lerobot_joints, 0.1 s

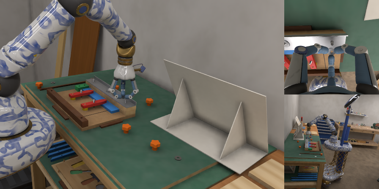R joints 37 38 50 102 145 -57 -31, 520 -9 95, -1 -1 -100, -53 -85 2, 17, tips 0 -17 132, 14 8 133, -15 8 133. Torso joints 530. Base. Camera -133 -915 593, 59 71 -39, 79 -61 8
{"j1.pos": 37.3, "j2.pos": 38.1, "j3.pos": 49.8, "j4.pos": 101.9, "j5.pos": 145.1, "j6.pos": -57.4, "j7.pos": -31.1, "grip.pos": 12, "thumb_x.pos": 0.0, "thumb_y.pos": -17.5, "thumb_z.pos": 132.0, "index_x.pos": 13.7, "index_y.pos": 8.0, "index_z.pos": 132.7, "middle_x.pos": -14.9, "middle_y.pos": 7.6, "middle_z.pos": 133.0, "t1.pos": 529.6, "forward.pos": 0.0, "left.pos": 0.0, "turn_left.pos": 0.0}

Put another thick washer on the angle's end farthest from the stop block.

{"j1.pos": 36.9, "j2.pos": 38.8, "j3.pos": 49.4, "j4.pos": 101.0, "j5.pos": 144.8, "j6.pos": -57.6, "j7.pos": -31.2, "grip.pos": 2, "thumb_x.pos": 0.0, "thumb_y.pos": -14.2, "thumb_z.pos": 130.3, "index_x.pos": 6.3, "index_y.pos": 5.8, "index_z.pos": 128.6, "middle_x.pos": -6.9, "middle_y.pos": 4.7, "middle_z.pos": 128.6, "t1.pos": 529.6, "forward.pos": 0.0, "left.pos": 0.0, "turn_left.pos": 0.0}
